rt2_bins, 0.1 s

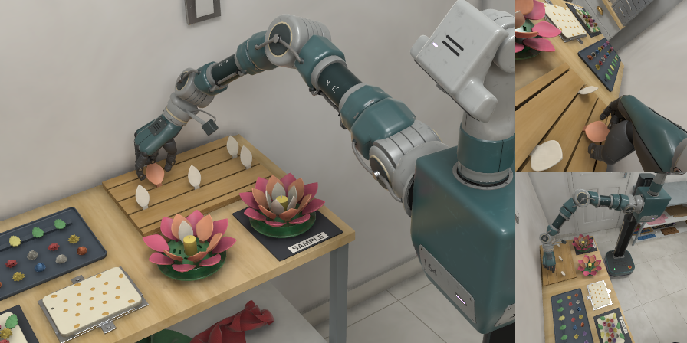R 340 -749 51, 6 -22 -97, 99 15 3, 31, tips 15 15 124, 15 78 126, 6 44 74, -10 40 66, -21 39 60. Base. Camera 659 681 1035, -30 -76 -57, -91 40 -5

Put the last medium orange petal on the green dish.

0 128 128 127 128 128 128 177 128 129 128 128 128 128 128 128 128 128 128 128 128 128 128 128 128 128
